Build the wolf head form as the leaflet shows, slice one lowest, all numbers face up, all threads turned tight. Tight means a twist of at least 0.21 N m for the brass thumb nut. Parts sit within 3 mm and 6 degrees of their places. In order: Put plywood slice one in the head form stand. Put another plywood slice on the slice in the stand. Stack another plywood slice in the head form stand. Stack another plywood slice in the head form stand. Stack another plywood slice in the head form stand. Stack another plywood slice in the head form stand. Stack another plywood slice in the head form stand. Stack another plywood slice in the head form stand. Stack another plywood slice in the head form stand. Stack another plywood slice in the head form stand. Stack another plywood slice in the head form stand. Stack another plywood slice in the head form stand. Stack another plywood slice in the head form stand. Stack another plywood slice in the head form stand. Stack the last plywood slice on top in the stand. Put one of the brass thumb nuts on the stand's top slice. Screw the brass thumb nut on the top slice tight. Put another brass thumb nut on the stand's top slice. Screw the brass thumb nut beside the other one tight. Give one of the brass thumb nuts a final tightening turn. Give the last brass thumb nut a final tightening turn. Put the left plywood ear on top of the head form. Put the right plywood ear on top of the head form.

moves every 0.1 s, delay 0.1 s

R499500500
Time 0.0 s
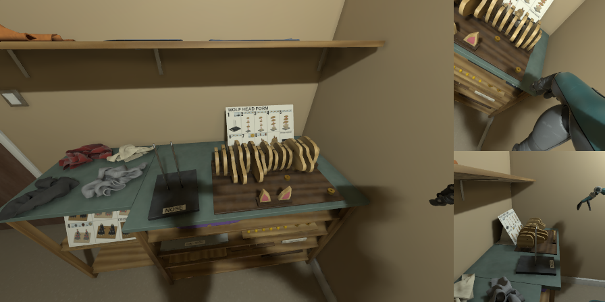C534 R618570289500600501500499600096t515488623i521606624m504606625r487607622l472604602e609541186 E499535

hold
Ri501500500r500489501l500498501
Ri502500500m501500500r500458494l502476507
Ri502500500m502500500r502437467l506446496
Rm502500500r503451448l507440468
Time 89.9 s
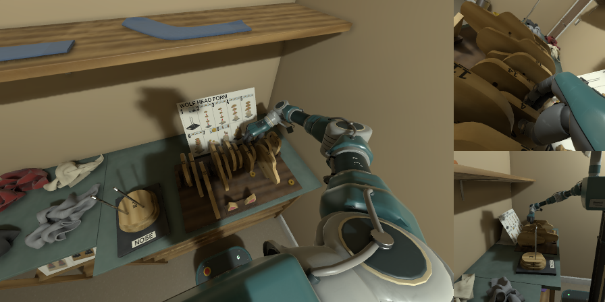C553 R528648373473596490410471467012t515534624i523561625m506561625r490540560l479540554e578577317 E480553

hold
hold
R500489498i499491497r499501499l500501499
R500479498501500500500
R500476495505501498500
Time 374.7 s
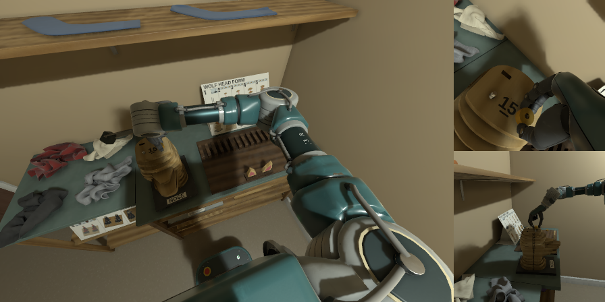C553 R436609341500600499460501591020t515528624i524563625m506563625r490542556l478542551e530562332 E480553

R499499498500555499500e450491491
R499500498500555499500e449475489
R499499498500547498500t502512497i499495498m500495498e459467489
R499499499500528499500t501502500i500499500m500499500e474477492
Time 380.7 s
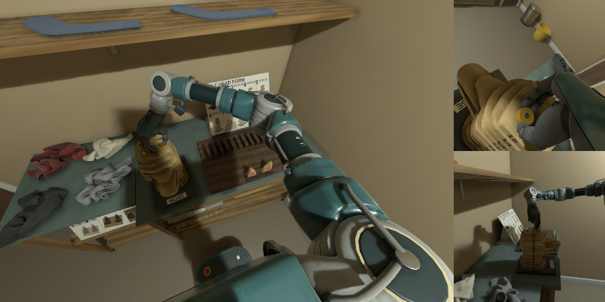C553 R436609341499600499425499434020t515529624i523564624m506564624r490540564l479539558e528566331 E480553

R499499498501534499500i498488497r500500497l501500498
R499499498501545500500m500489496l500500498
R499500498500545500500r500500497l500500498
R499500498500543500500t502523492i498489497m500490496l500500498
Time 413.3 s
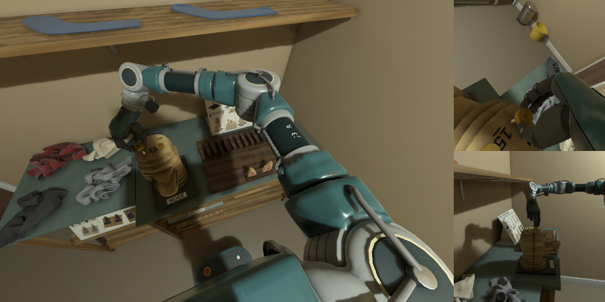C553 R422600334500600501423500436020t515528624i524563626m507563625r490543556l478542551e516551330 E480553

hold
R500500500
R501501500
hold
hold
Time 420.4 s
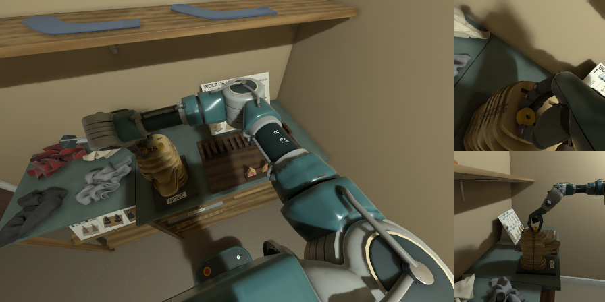C553 R422609335499600499488500599020t512528625i524563625m506563624r490542557l478542551e506555328 E480553

R499499499500542499500t502500500i500501500m500501500r500499501e463496481
R499499499500502499500t502499500i500502500m500502500
R500500499500465499500t502499500i500503500e525487514
R503500498500449499500t501498500i500504500m500501499
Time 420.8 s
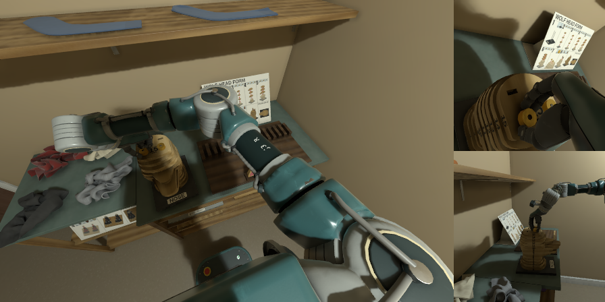C553 R422609335500600500535500594024t513526625i524564625m506566625r490541557l478542551e496555322 E480553

R503499498499446499500t500497500i500503500m500502500
R502500498499446500500i500502500m500502500
R501500499500446500500t500499500m500501500
R500500498500447500500t501500500i500501500r500500502l501498503
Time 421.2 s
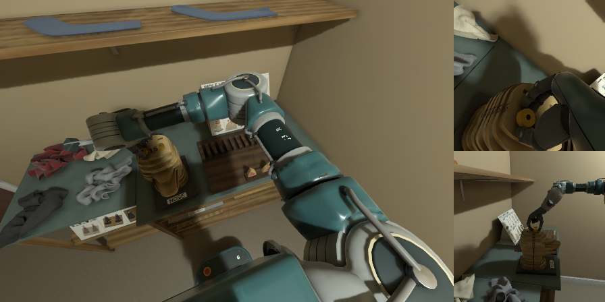C553 R422609335500600500460500591030t513523625i524568625m506567624r490541557l478542551e513552330 E480553

R500500498499449500500t501501500m500501501r500499506l501497503
R500500499499454501500t501501500i500501500l500499505
R499499500499458501500r500500503l500499503
R499500499499461500500m501501500r500500502l500499503
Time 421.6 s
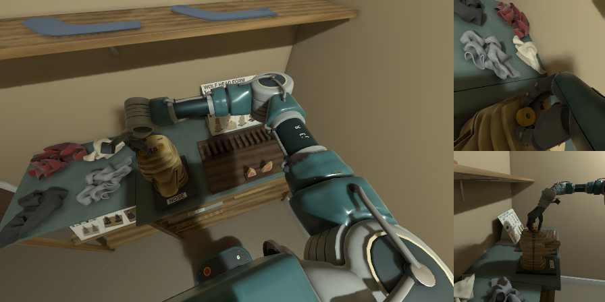C553 R422609334501600501408500540030t514523625i524569625m506568625r490540562l479539555e526554332 E480553

R499500499499462500500r500500502l500500502
R499499499499461501500l500500502
R499500499500459501500t501506500i500496500m500495500r500500502l500501502
R499500499500455500500
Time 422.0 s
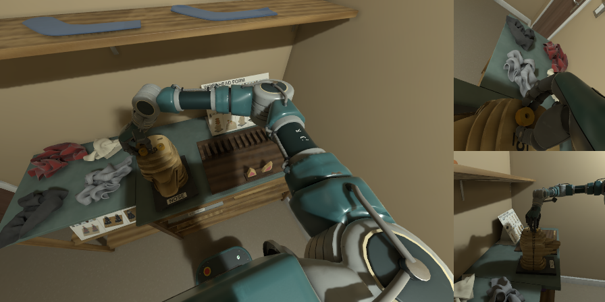C553 R422609335500600500401500484031t514524624i524569625m507569625r490540564l478539558e526559332 E480553

R499500498500459500500t500506500i500496500m500495500
R499499497499476501500t500503499i500499500m500499500
R500499497500492500500t500514496i499495499m499495498r500501498l501500498
Rt502525492i498490497m499491496r500500497
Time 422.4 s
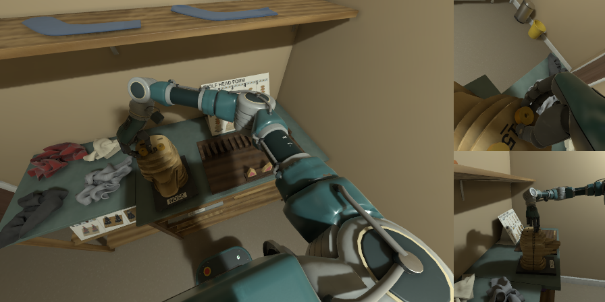C553 R422609334499600499423499437023t515527625i524565625m507564625r490540566l478539559e517564329 E480553

Rt502521493m500492496l501500497
R499500498500507500500t502518494i499491497m500493497r500500497
R499500498500525499500t502519494i499490497m500492497r500500497l500500498
R500500498501540499500t503522493i499490497m500492497r500500497l500500498
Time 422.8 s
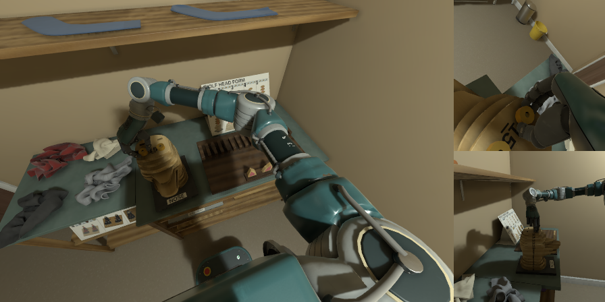C553 R422609334499600500423499437020t515529624i523565625m506563624r491540563l479539557e517564329 E480553

R499499498501544500500t503524491i498489496m500491496r500500497l500500498e527484506
R499500498500542500500t504525491i498488496m500489496l500501498
R499500498500541500500t504524492m499490496r499501498l500501498e509492502
R498500498501542500500r499501498l500501498e502504500
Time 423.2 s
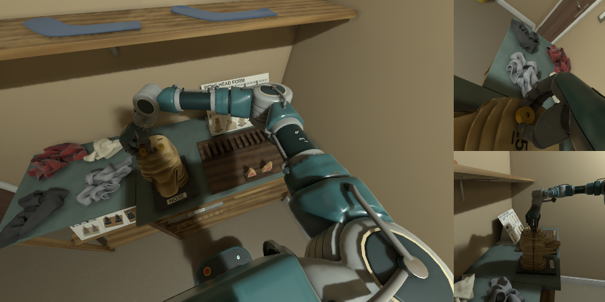C553 R422610334500600500400500493019t514529624i524564625m507563624r491540559l479540554e527559332 E480553

R498499498501544500500
R498499498501548500500t505522493i499490497m500491497r500501499l500501498
R498500499501552500500t505521493m500492497
R498499499501554500500r500501499
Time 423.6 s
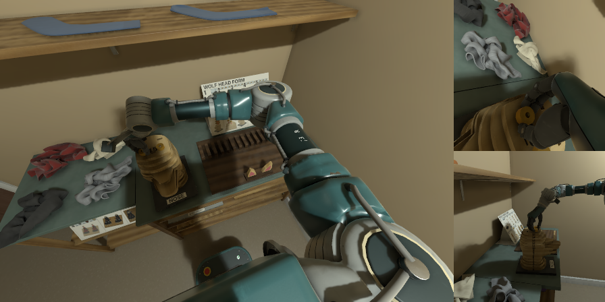C553 R422609334500600499412501547019t513529624i524564625m506562624r490541557l478541552e524559332 E480553

R498499499501554500500t505520494i498491498m500493497r500501499
R497499499501555499500r500502499e453503485
R497499499501555499500t506519494e452499482
R498499499501555499500i499493498m500494498e451493479
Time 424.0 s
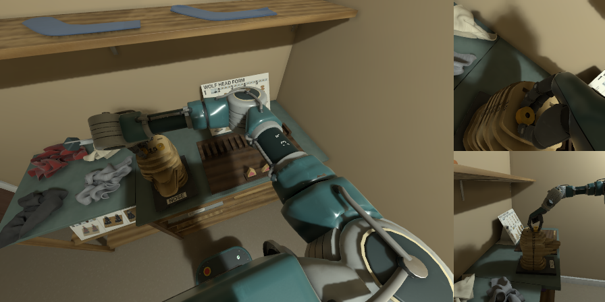C553 R422610335500600499480501598020t513528624i524564625m506562624r490542556l478542551e508560328 E480553

R498499500501553499500t506516496i499494498m500495498e453490477
R498499500501538499500t502507499i500497499m500498499e469491483
R498499500501517499500t500499500i499500500m500500499
R499499501501488500500i500501500m500500499
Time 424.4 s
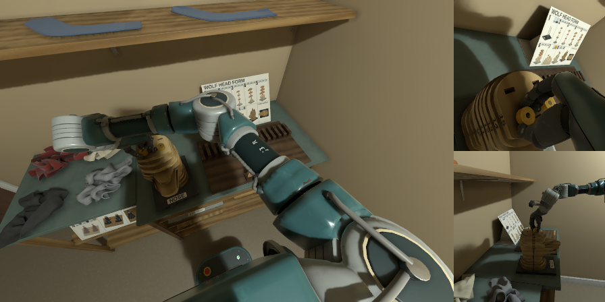C553 R422610335500600499549501587021t512529624i524564625m506564625r490543556l478542551e492557320 E480553

R499499500500462500500t501498500i500502500m500501500
R500499499500449500500t501498500i500503500m500501500e539488521
R501499499500446500500t501497500i500503500m500503500
R502499498500446500500
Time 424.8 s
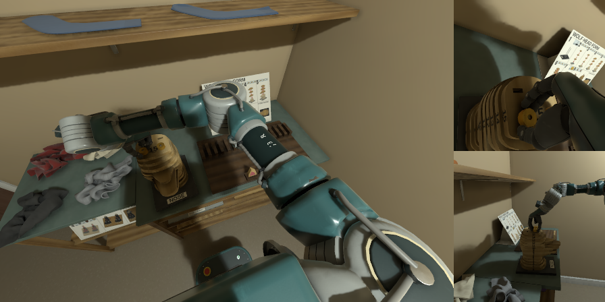C553 R422609335500600500509500600026t513525625i524566625m506566625r490543556l478542551e501554325 E480553

R501500499500446500500m500501500e547497515
R500500499500446500500m500501500r500499502l500499501
R500500499500447500500t501501499i500501500r500498506l501498505e537498508
R500500499499452501500t501501500r500499504l500499504e527496505
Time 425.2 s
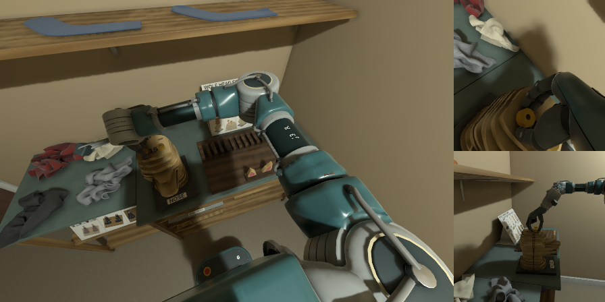C553 R422610334501600500435500576030t513523625i524568625m506568625r490543556l478541551e519553331 E480553

R500499500499458501500t501501500r500499506l500499503
R499499499499460501500r500498503l500500502
R499500499500461501500r500498503
R500499500500462501500r500500502l500500502
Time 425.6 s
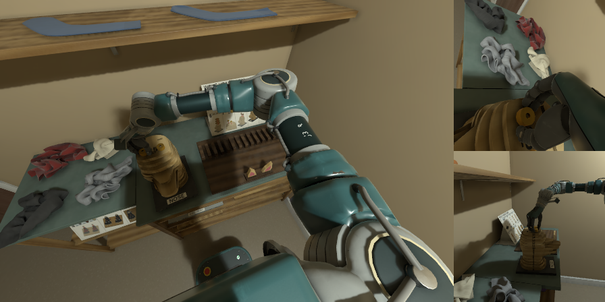C553 R422610334501600500402501520030t514524624i523569625m506569625r490541563l478540556e527552332 E480553

R499499500500461500500t501503500i500498500m501498501r500500502l501499503
R499500499500456500500t501505500i500496500m501496501e477528494
R499500498499454500500i500496500
R499500498499467500500t500499500i500496500m500496500l500500501
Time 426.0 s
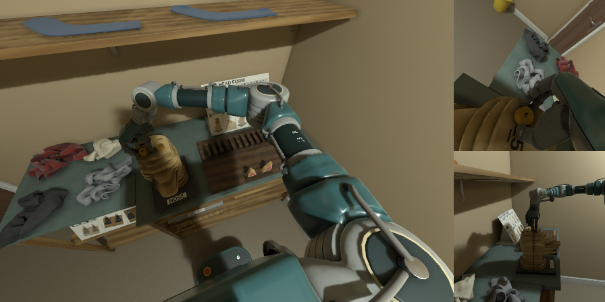C553 R422609335500600501407500462026t515526624i524567625m506567626r490540566l479539559e522561331 E480553

R499499498t500508498i500497499m500496498
R500500498501513500500t501520494i499493497m499492496r500500498l500501498
R501500498501535500500t502526492i499491497m499491496r500500497
R501499498501544500500t503521494i499492498m500494498l501500497
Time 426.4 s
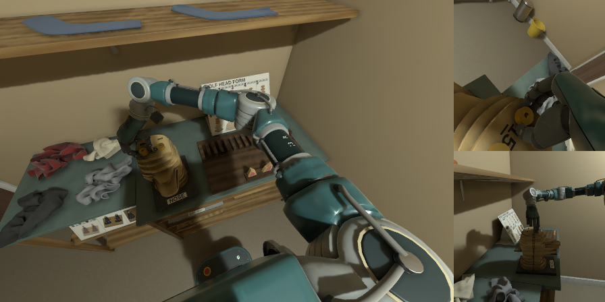C553 R422609335500600500417500444021t515527624i524564625m506562624r490540565l479539559e519563330 E480553

R499499498500543500500t504522493i498490497m500492497r500500497l501501498e520481505
R498500497500541500500t505524491i498487496m500489495r500500497l501501498e510483503
R498500497501540500500t505524491i498488496m499490495r500500497l500500498
R498499497501540500500t505523492m500491497r500500497l500500498
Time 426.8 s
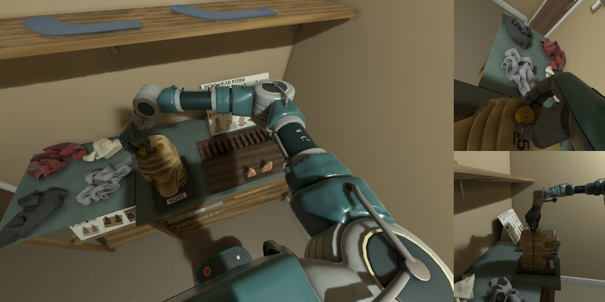C553 R422609335500600500400500502019t514529624i524565625m506562624r490540561l479540556e527557332 E480553

R498499497501542500500t505522492i498490497m500492497l500500498
R498499498501547500500r500501498l500501498
R497499498501551500500t505521493m500493497l500501498
R497499498501553500500t505520493r499501498
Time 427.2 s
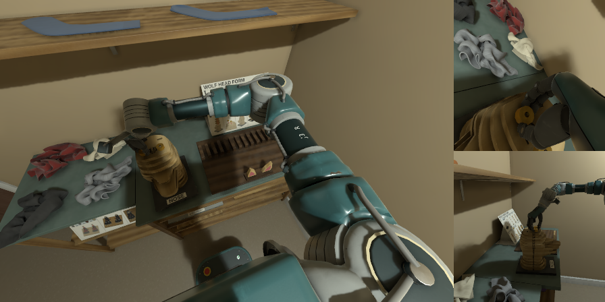C553 R422609334501600499420501561019t514529624i524565625m506562624r491540558l479540553e523554332 E480553

R497499499501554500500i499491497r499501499l500501499
R497499499501555500500l500501499e452504484
R497499499502555500500t504515496i499494498m500496498
R496498499502555499500t501505499i499499500m500499500l500499500e453505477
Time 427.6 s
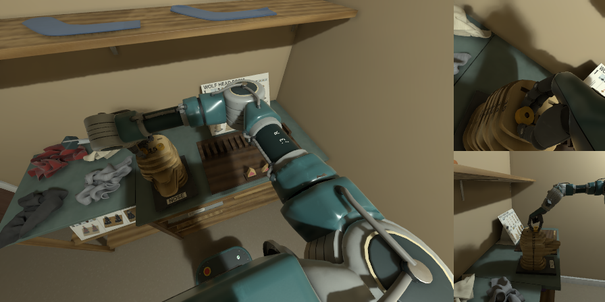C553 R422610335500600499486501599020t514528624i524564624m506562624r490541557l478542551e506556328 E480553

R497498499501544499500t501500500i500501500m500501500e462497480
R497499500501506500500t501499500i500502500m500501500e493488497
R499499500501468500500t502498500i500502500m500500499
R501499499501449500500t501498500i500503500m500500499
